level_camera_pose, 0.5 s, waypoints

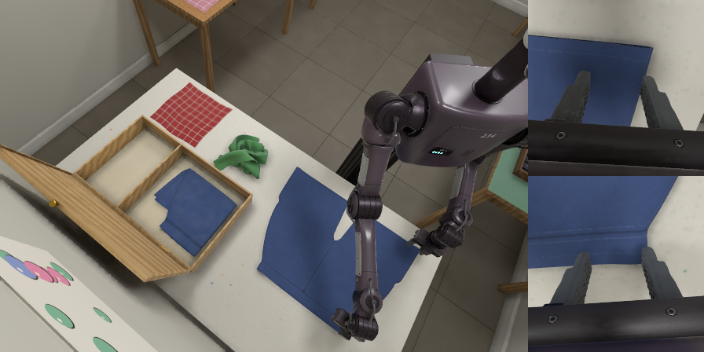R 378 1156 -36, 0 100 0, 81 0 -58, 49. L 723 1156 240, 0 100 0, 81 0 -59, 49. Base. Camera 1208, 8 90 42, 100 -9 0
R594789241500600500581500442049 L681789310500600500581500441049 B500500500

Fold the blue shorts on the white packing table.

R595798241500600500581500442049 L681798310500600500582500442049
